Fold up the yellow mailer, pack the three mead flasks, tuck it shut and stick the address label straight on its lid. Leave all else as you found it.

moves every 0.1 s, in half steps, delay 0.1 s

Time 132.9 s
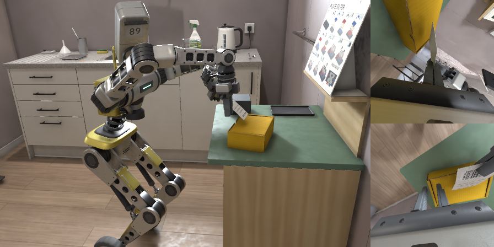C521 R538607533508600497542500591022e464547515 L540601557530530409539410483000e529580678

hold
hold
B505500500
B517500500
B532500500
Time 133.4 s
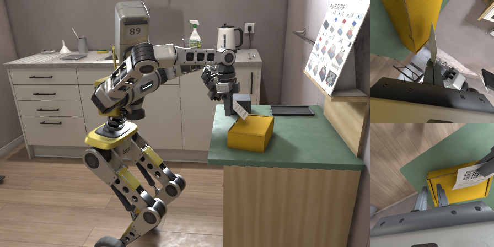C521 R539607533508600496542500591022e465547514 L541601556530530409539409483000e529580678

L504504498 B542500500
B542500500
B531500500
B514500500
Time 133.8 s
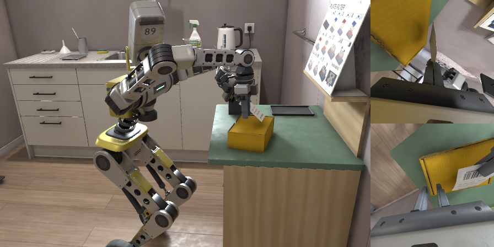C521 R554607527508600497542500591022e480547508 L556601550530530409539410483000e544580672

hold
hold
hold
hold
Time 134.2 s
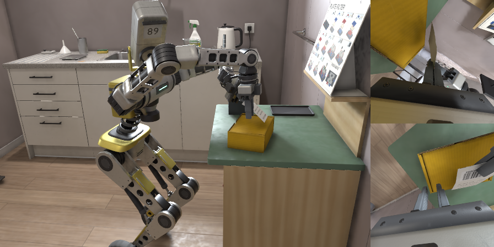C521 R557607525508600497542500591022e483547507 L559601549530530409539410483000e547580671

hold
L503516497500498500500
L504532495
L503532497
